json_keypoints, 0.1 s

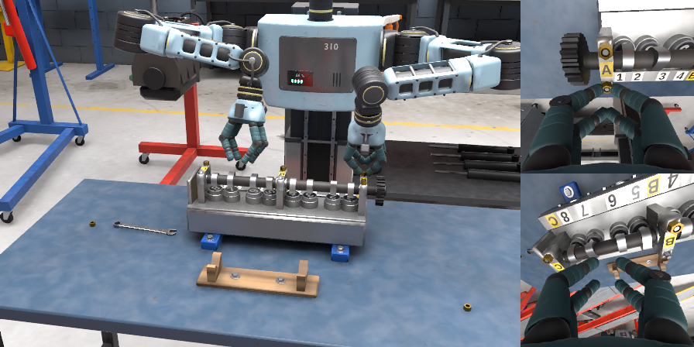R 351 -151 1009, 32 -9 -94, 26 96 0, 21, tips 19 -18 131, 19 19 131, -19 19 131, -19 -19 131. L 304 138 985, -30 1 -96, -3 -100 0, 6, tips 19 11 130, 19 -12 130, -19 -5 128, -19 5 128. Base. Camera 1542 127 1516, -89 -17 -41, -19 98 -1
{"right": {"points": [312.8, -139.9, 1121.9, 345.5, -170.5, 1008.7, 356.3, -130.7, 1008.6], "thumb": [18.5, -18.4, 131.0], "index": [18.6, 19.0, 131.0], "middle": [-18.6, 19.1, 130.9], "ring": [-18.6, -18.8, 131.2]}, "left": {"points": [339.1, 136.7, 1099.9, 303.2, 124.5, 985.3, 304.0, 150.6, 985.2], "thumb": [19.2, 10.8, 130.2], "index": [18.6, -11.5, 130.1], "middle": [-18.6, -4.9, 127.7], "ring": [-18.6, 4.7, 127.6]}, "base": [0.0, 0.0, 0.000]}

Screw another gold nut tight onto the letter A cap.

{"right": {"points": [312.9, -139.7, 1121.8, 345.5, -170.5, 1008.6, 356.5, -130.4, 1008.5], "thumb": [18.2, -18.1, 131.0], "index": [18.6, 18.9, 131.1], "middle": [-18.6, 18.4, 130.9], "ring": [-18.6, -18.5, 130.9]}, "left": {"points": [338.6, 131.8, 1099.5, 301.5, 133.5, 985.0, 307.8, 152.5, 984.9], "thumb": [18.7, -15.5, 114.8], "index": [18.6, 24.5, 104.1], "middle": [-18.6, 24.1, 105.6], "ring": [-18.6, -24.3, 105.6]}, "base": [0.0, -0.1, 0.000]}
